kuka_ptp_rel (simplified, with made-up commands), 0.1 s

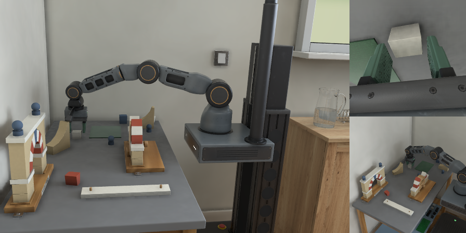R joints 12 69 44 -8 66 -99, 676 -151 44, 0 -13 -99, 100 1 0, 54. Torso joints 466. Base. Camera 504 1375 510, -18 -95 -25, -98 17 5

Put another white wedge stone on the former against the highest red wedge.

PTP_REL {A1 0.04, A2 0.80, A3 -0.56, A4 -0.01, A5 -0.24, A6 0.00}
